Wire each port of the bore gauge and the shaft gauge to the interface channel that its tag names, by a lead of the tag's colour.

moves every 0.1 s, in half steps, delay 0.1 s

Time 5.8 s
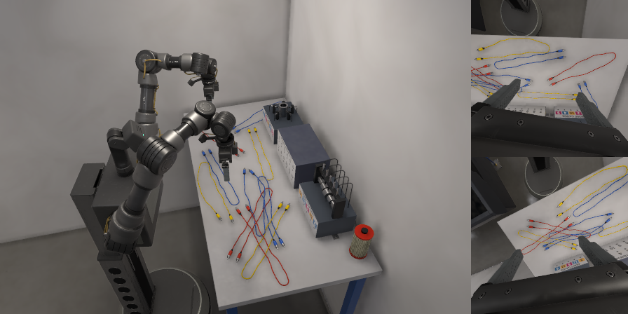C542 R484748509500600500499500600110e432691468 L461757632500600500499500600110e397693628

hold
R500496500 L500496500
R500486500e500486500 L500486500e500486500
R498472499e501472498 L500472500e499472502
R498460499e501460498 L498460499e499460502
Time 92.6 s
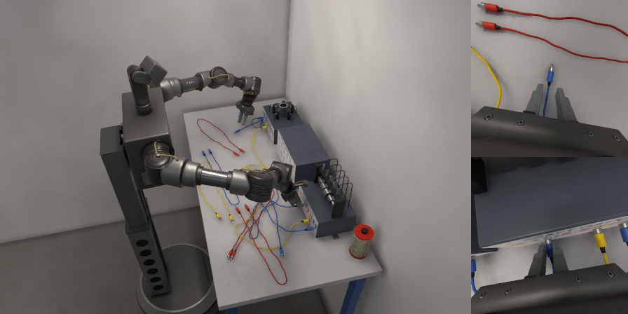C542 R565838537545589510521500402026e513744481 L495838697471593479442500582026e465746680

R494488499 L473528483500494500500
R489478499 L470536480500492500500
R478466495 L475536487500494500500
R467458485 L486532493500496500500
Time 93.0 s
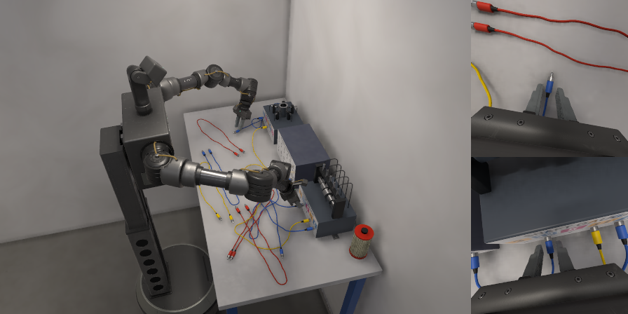C542 R562834536545589510521500402026e513741479 L490844694471593478439500579026e459748687

R455460465501500498500e489464452 L496522495
R443470445502498496500 L500516496500500500474
R436476428501498494500
R432480422501498494500 L499500497
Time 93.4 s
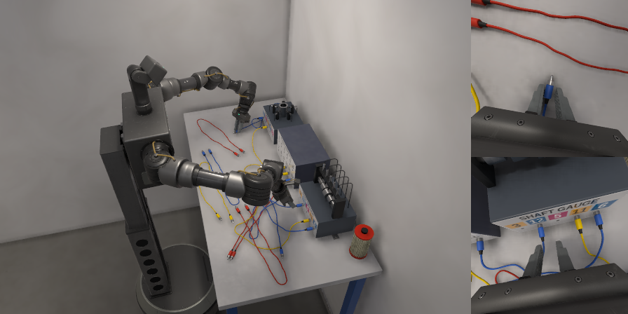C542 R553828528547588511522500402026e511736470 L489848693471593478438500579015e459751687

R432482422500498496500 L498488499
R432482422500498496500 L500478500500502500500
R436480424501498494500 L502466496500512500500
R441482427503498495500e436494410 L506458489500522500500
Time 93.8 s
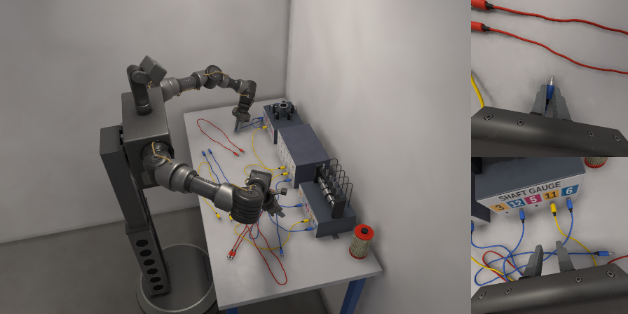C542 R537823510551585512523500403026e499734445 L489844693471593479441500581013e459748688

R454488442502498496500 L509454482500530500500
R468492461501498498500 L511456479500536500500
R485496481 L513458480500540500500
L511462483500540500500
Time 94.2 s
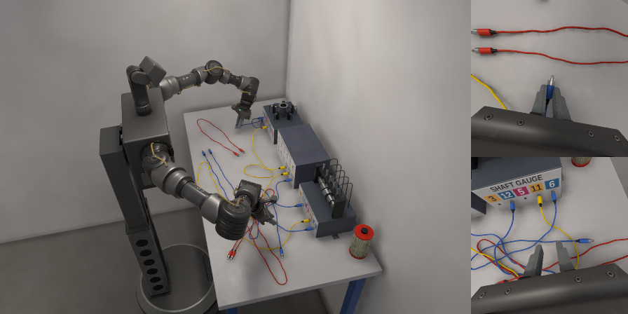C542 R530821500553584514524500403026e490734434 L491835688467593487463500593013e462740686

L514468482500540500500e518462478
L512474481500540500500e521466473
L513480480500538500500e518474473
L514486478500538500500
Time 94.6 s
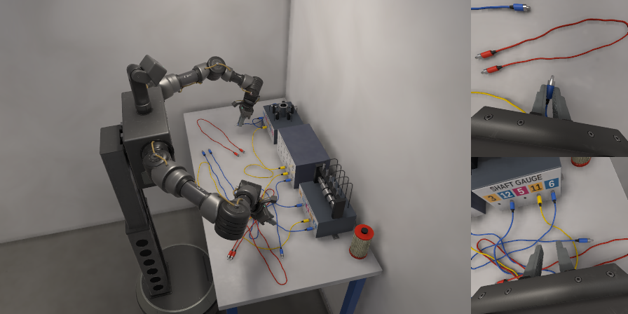C542 R530821501553584513524500403026e490733434 L494829685465594496490500600013e465733681

L511490479500540500500
L515488481500540500500
L514492482500538500500
L513494480500538500500
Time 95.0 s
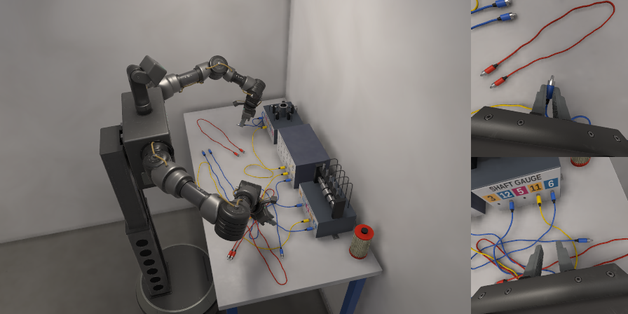C542 R530821501553584513524500403026e490734434 L497827681465593507519500598013e469730676

L513496480500540500500
L516498479500540500500
L516498479500540500500
L516500479500540500500
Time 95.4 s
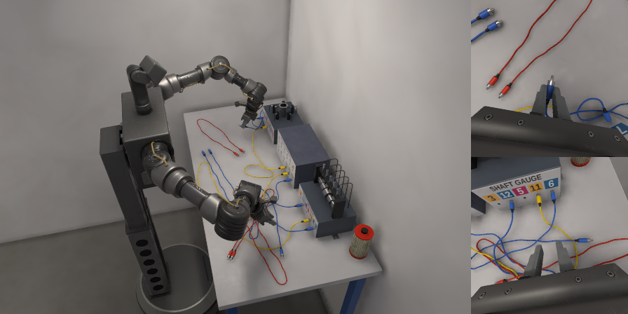C542 R530821501553584513524500403026e490734434 L500826676468593516546500589013e471728672

L515500481500540500500e511482474
L515500481500538500500
L515498481500538500500
L516498479500540500500
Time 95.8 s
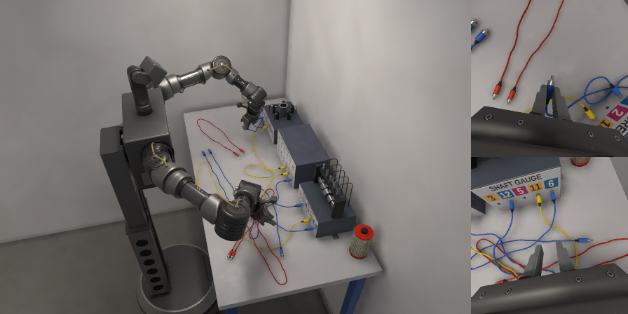C542 R530821501553584513524500403026e490734434 L503826672474593525569500572013e474725667

L516500479500540500500e505500491
L516500479501540498500e504500493
L516500479500538500500e503494490
L517500477500538500500
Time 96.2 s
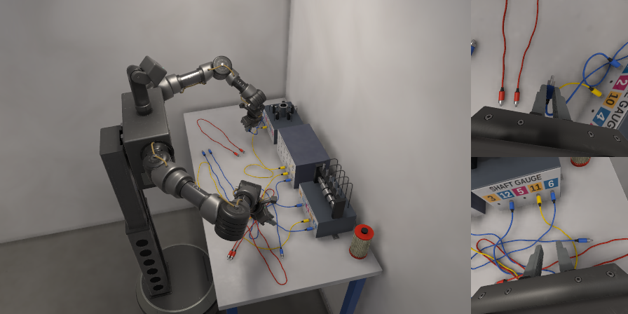C542 R530821501553584513524500403026e490734434 L507827668482593531587500549013e475724664

L517500477500540500500
L517502477500540500500e503498495
L516502479500538500500e502508501
L516504479498538499500e500502500
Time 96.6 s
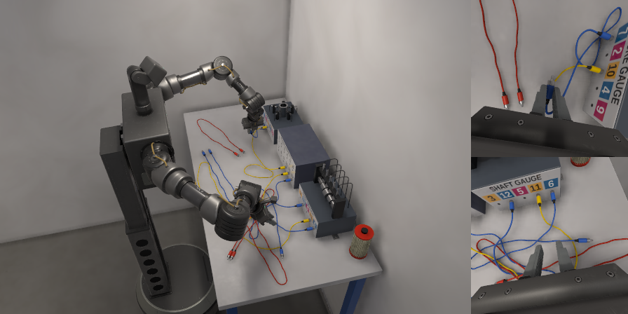C542 R530821501553584513524500403026e490734434 L510827663491593535597500523013e475723663

R499500502 L516504479500540500500e502502496
L517504477500540500500e500506500
L517504475500540500500e501510503
L516508474500540500500e500514504
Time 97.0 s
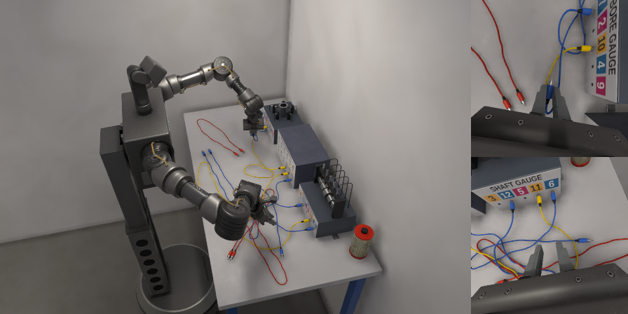C542 R530821501553584513524500403026e490734434 L513828659500593536600500498013e476724662

L517506475501540498500e500514504
L517510477498538499500
L517508477498538499500
L517508475500538500500e499516506
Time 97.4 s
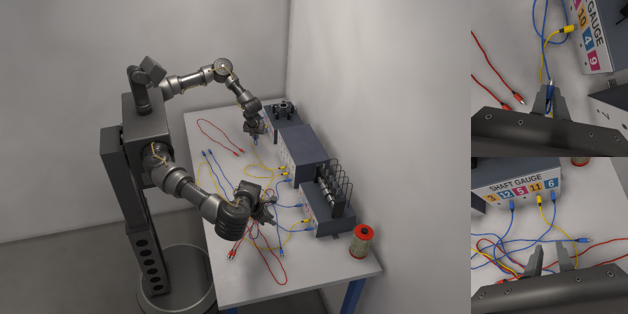C542 R530821501553584513524500403026e490734434 L518830653512593534594500466013e476726663

L516510474500540500500
L515512476500540500500
L515514476501540498500e498518508
L516514474500538500500e497524510
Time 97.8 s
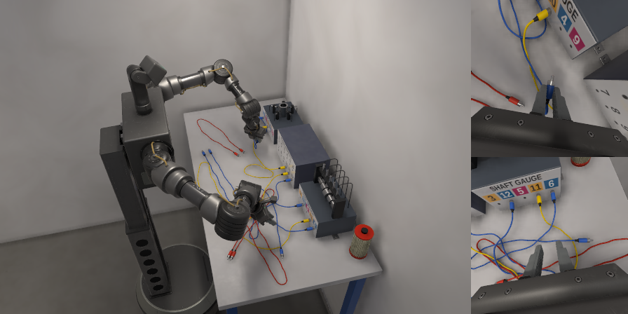C542 R530821501553584513524500403026e490734434 L521832648521593529581500441013e475730664

L516514474498538499500e498516508
L517512475498540499500
L516514474500540500500
L514512473500540500500
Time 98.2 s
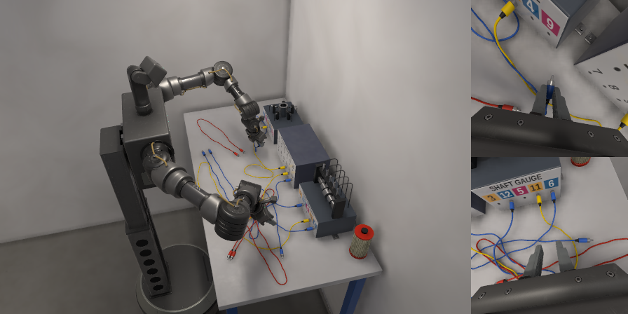C542 R530821501553584513524500403026e490734434 L524835643528593522561500420013e475732665

L515514472498540499500
Re500500500 L514514473498538499500e494520512
L513514475500538500500e495522513
L514512478500536500500
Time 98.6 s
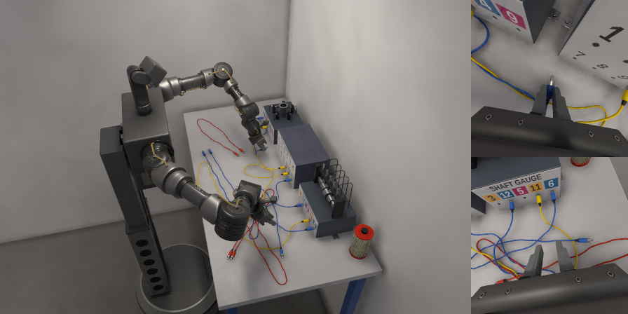C542 R530821501553584513524500403026e490734434 L527838637533593513536500407013e474735667

L512510481500528500500
L507506486498520499500
hold
hold
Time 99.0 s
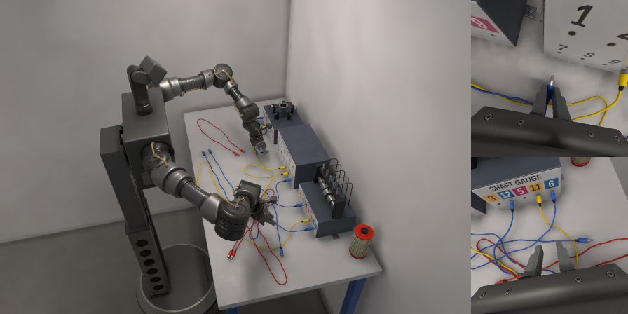C542 R530821501553584513524500403026e490734434 L529839634535593507521500402013e474736667

L500500500500500500500
L500500500
L502500501
L519498503501500498500
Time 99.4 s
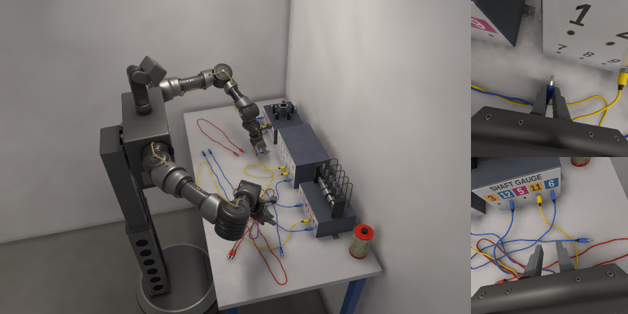C542 R530821501553584513524500403026e490734434 L529839634535593507521500402013e474737667

L537498506502500496500
L547498509
L547500509
L535500507
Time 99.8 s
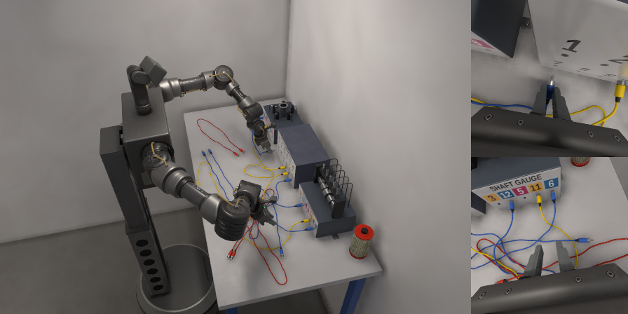C542 R530821501553584513524500403026e490734434 L538839636536593508521500402013e476738663

L522500505
L521498504499500497500
L525500504500500496500
L538498509e502520492
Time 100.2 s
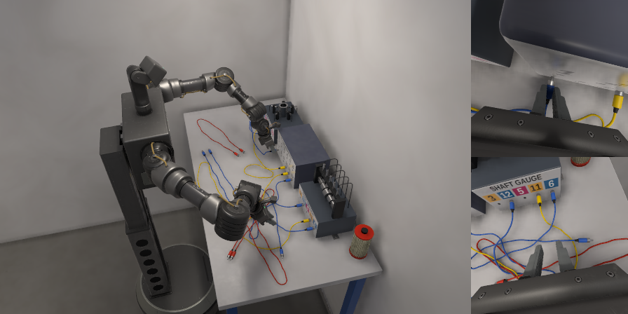C542 R530821501553584513524500403026e490734434 L542840636536593507520500402013e476739661

L548498512
L547498513502498492500
R509504500 L537498508
L518498505501500494500
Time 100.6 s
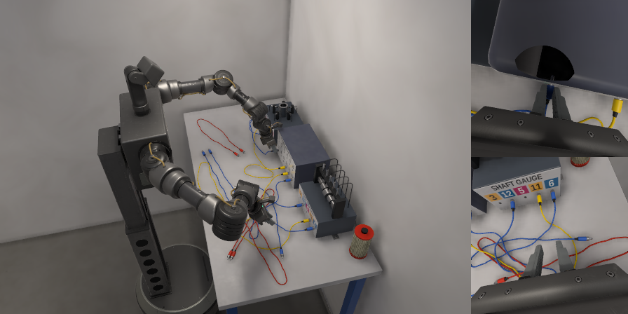C542 R529820500553584514524500403026e490734434 L543840636535593508521500402013e477742660

L500498500500500496500
L496498500
R501500503 L496498500499500497500
R496498500
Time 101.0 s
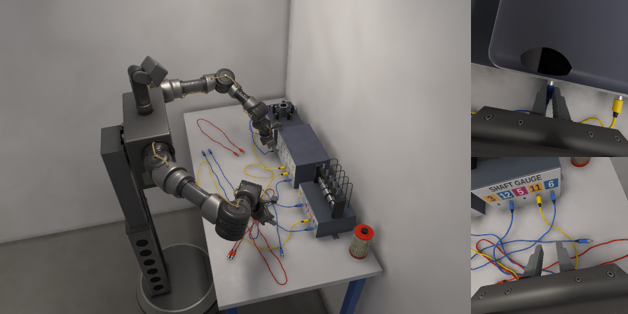C542 R531821501553584513524500403026e490734434 L543840636536593508520500402013e476741662

hold
L498498499500500500513
R496500503500494500500
R490502506500486500500 L496496500
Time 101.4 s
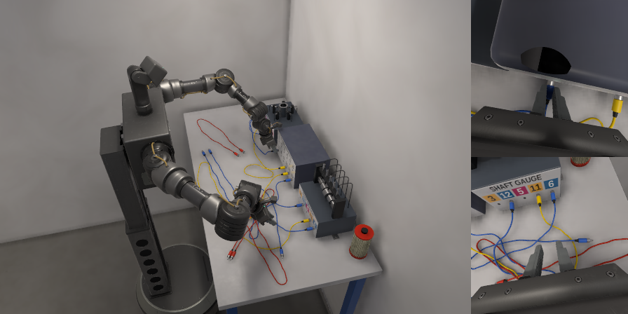C542 R530821501552584514526500403026e489734434 L543840636536593507520500402017e476741662

R482504509499474502500 L492486498
R476506512499466502500 L488474498
R472506515499460502500 L473462495
R474506516499460502500 L461456493
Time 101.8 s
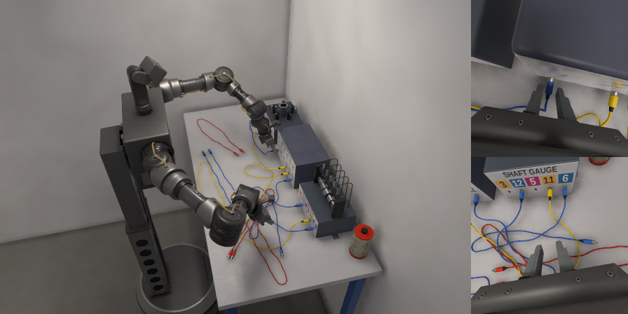C542 R526822503547585525547500412026e484736429 L540835636536593507521500402026e475737665

R474506516499460502500 L459464492
R471508516499460502500 L465476493
R472506515499460502500 L479490496
R473506513499458502500e490494493
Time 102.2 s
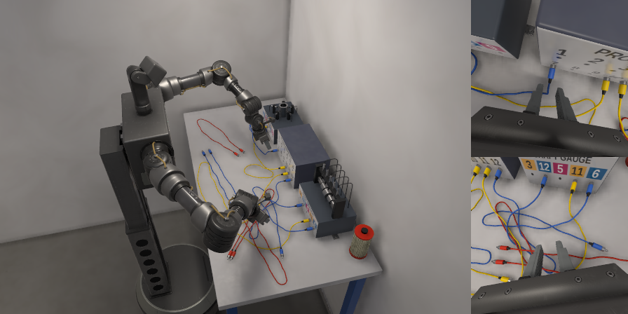C542 R520824507537586536570500429026e480738426 L533829634536593507521500402026e473733669

R473508513498460504500e497494496 L500500500
R473506513496460503500
R470508514497460501500
R470508514499460502500
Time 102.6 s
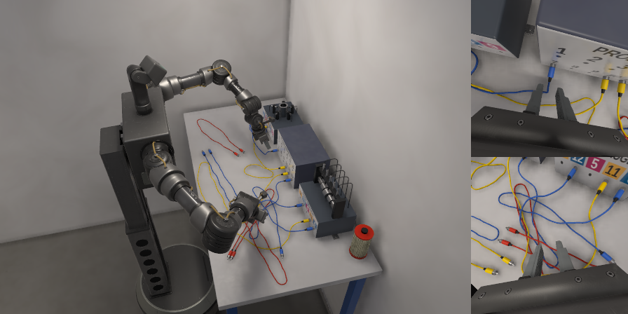C542 R514825509524587544588500452026e480737425 L533829634536593508521500402026e473732669

R471506512499460502500
R471506512497460501500
R474506511497460501500
R474506511497460501500
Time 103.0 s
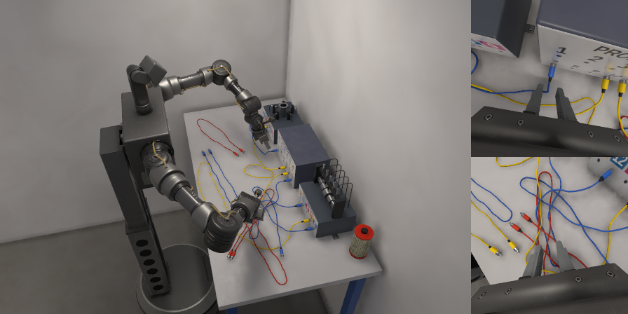C542 R509827512512587547597500476026e481738426 L533829634536593508521500402026e473732669

R471506512497460501500
R469506511497460501500e522492518
R472506510497460501500
R475506509497462501500
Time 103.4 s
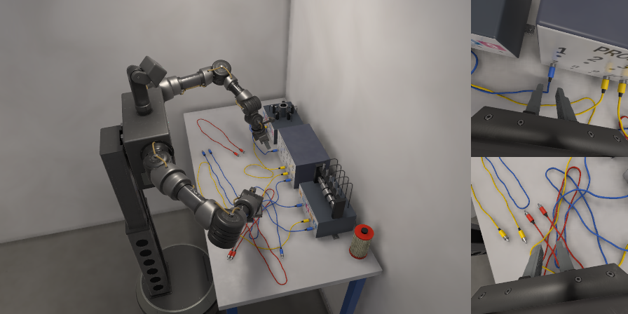C542 R502828514496588546600500509026e486737430 L533829634536593508521500402026e473733669

R478504507498470499500
R485504503498480499500
hold
hold
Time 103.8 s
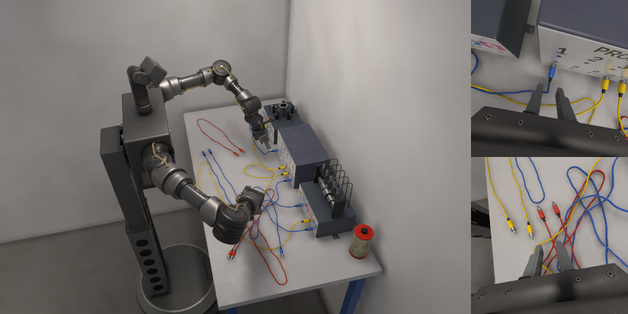C542 R499829515489589544597500525026e489736433 L533829634536593507521500402026e473733669

hold
B500500505
B500500519
R499500502 L498500504 B500500537
R499500506 B500500550
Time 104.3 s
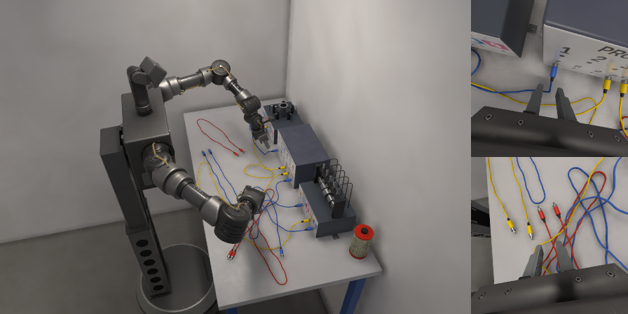C542 R500829518488589544596500528026e495737438 L530829639536593509524500403026e467733673

B500500552
B500500543
B500500525
hold
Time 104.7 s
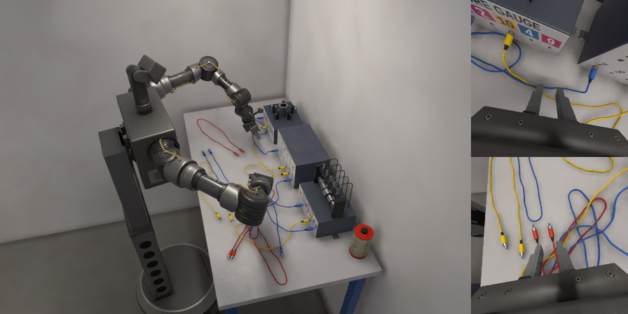C542 R505829536482589541591500541026e509737453 L518830659534593513537500407026e452733682

R501500489 L501498489
L502498492
hold
hold
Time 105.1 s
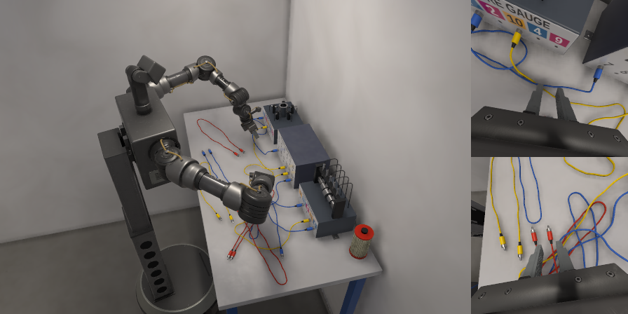C542 R505829534482589542591500541026e508737452 L518829657534593514537500407026e453733682

hold
hold
hold
R499502497
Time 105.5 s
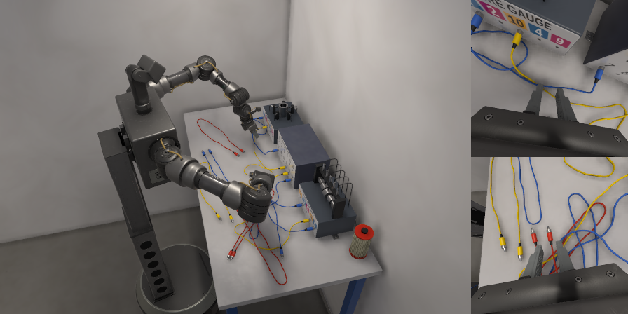C542 R505829535482589542591500541026e509737452 L517829659534593513537500407026e453733682

R498514499500502500500 L496500498500506500500
R499528502 L489502499501514498500
R499534502500502500500 L482504500501524498500
R498534499500502500500 L476506499501532498500
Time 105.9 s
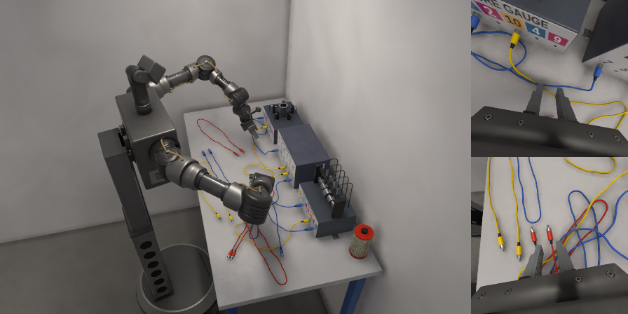C542 R505833535482589542592500540026e509739453 L516829658536593512531500405026e451732684

R499522497 L473506495499536497500
R498508499500502500500 L472506492499538497500
R498500499 L471506494499538497500
L471506496500538496500
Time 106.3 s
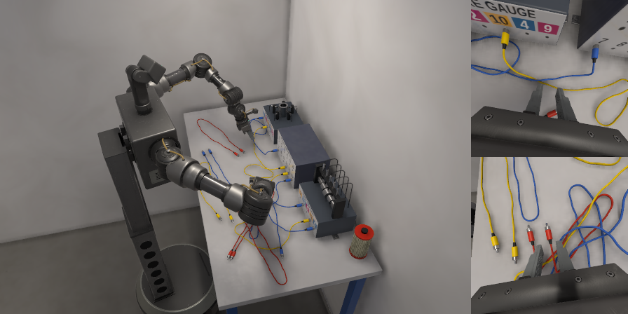C542 R504837534482589542592500539026e509741453 L511831657539592502505500400026e445733691

L471506496500540496500
L471506494499540497500
L471506494498538499500e475498523
L471506494499538497500
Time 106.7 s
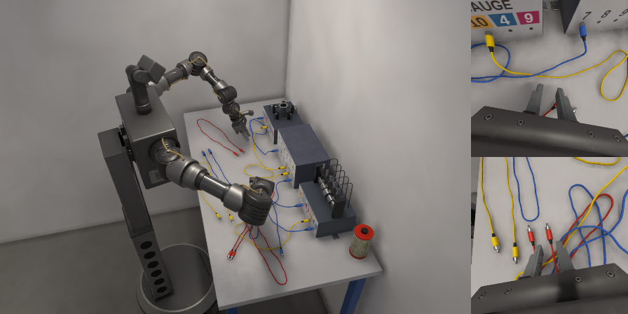C542 R504836534482589542592500539026e509741453 L505832656540591491477500403026e438733697

R500500500 L471506494497538496500e466516530
L469508495497538496500e465522529
L469506495499538497500e469514525
L471504496499538497500e478506516
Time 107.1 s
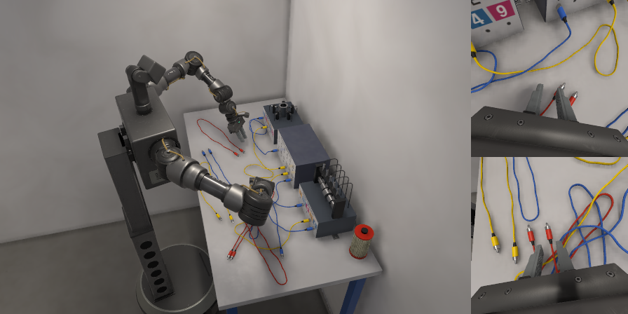C542 R504837534482589542592500539026e509741453 L499834655538590479451500413026e431736702

L470508493496538498500e483502511
L471512494496536498500e486508510
L478510495498528499500e489512508
Re498506499 L483510498500518500500e490514506
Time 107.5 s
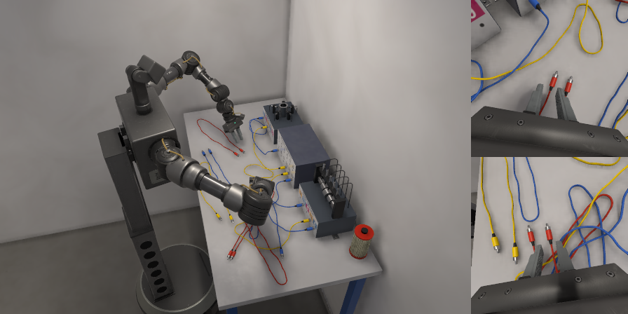C542 R504836534482589542592500539026e509741453 L493835653532589468430500429026e428737705

Re500498500 L491504500500510500500
hold
hold
hold
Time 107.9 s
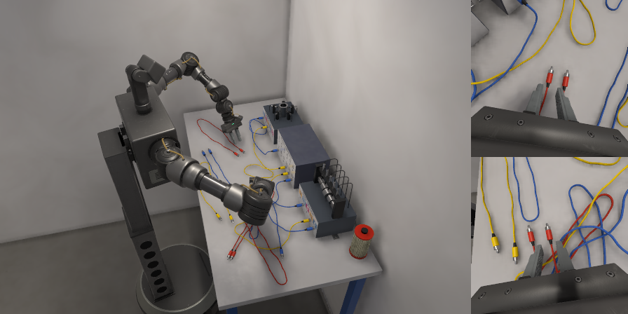C542 R504836535482589542592500539026e509741453 L491836653530589466425500433026e427738705

R498508508
R493516517
R488528528
R488536532
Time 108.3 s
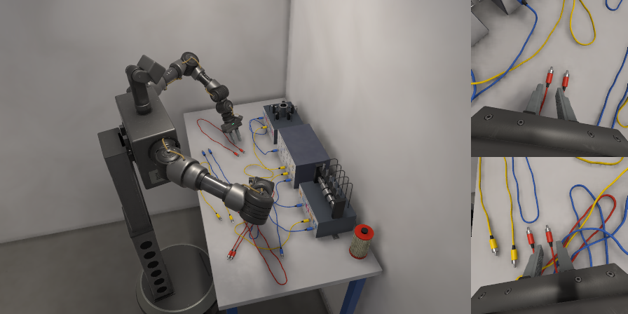C542 R503840538482589542592500539026e511743457 L491836653530589466426500433026e427738705

R491538527
R493534517
R497524505
R497514501
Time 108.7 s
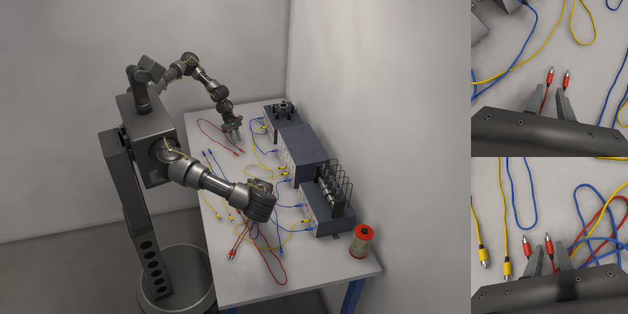C542 R502847542482589542592500539026e513748462 L491836653530589466426500433026e427738705

R498506499
hold
hold
R500500500500500500474
hold
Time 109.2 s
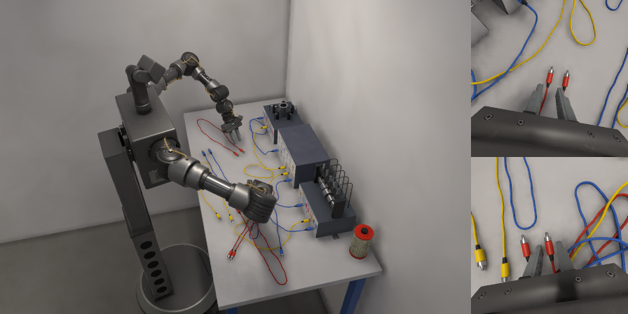C542 R502848542482589542592500539026e513749462 L491836653530589466426500433026e427738705

hold
hold
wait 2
R500498500
R500488500
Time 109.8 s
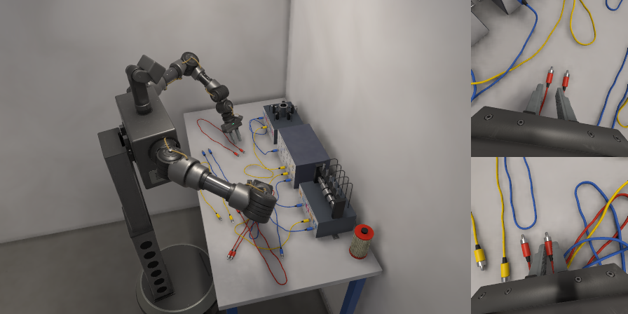C542 R502848542482589542592500539013e513749462 L491836653530589466426500433026e427738705

R502474505500502500500
R509450518500512500500e505470503
R515430532500522500500e509460509
R523422546500530500500e512458515
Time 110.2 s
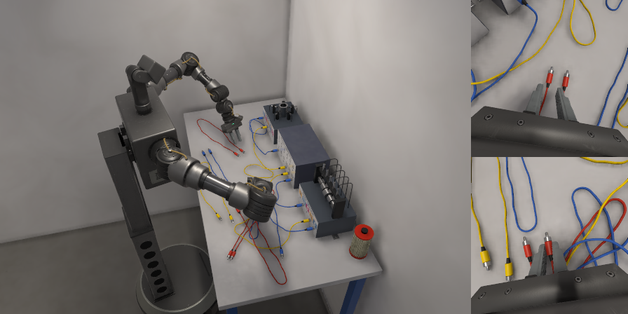C542 R503840544485589543594500533013e514743462 L491836653530589466426500433026e427738705

R528426555500536500500e516464526
R530442559500540500500e520470540
R529462558500540500500
R529476558500540500500
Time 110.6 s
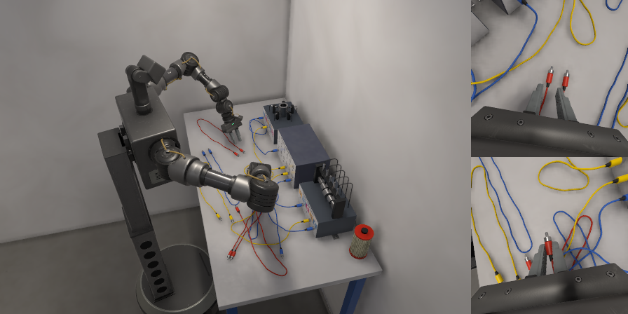C542 R508828553495589545599500511013e517738466 L491836653530589466426500433026e427738705

R529486556500540500500
R531494557500540500500
R529498556500540500500
R529500556501542498500
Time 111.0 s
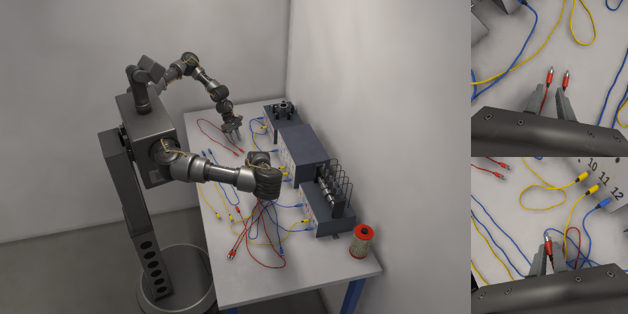C542 R515824567509589544598500479013e522736483 L491836653530589466426500433026e427738705

R529500556501540498500
R530502554500540500500e515490584
R529502553500540500500
R529506553498540499500 L500500500
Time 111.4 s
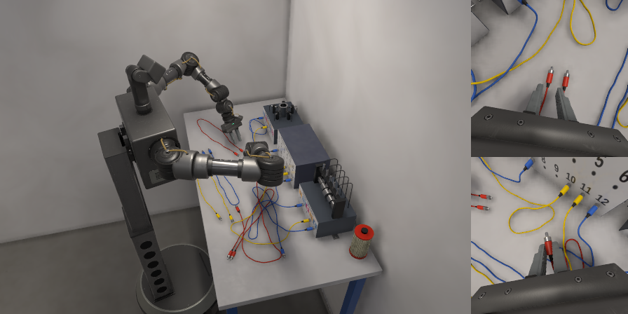C542 R521824578522589540587500452013e525735500 L491836653530589466426500433026e427738705

R529510553498542499500
R529514553500542500500
R527518552500540500500
R527518552501540498500
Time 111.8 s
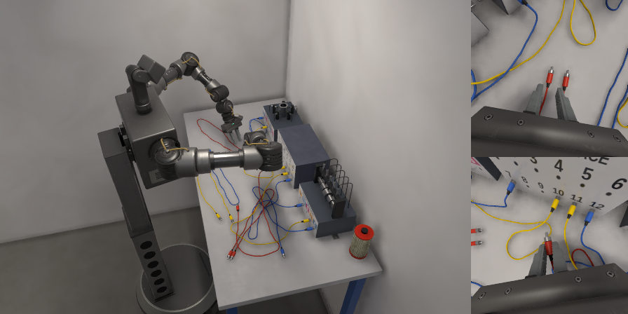C542 R527826588531589533572500431013e525736514 L491836653530589466426500433026e427738705

R527518552501540498500
R527520552500540500500
R528522551500538500500
R526528550500538500500
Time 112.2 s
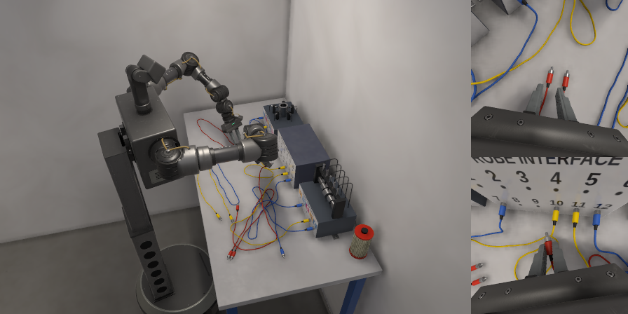C542 R533831601540589521546500411013e520742536 L491836653530589466426500433026e427738705

R524532549500538500500
R519530537499530497500
R512526524501520498500
R505516512
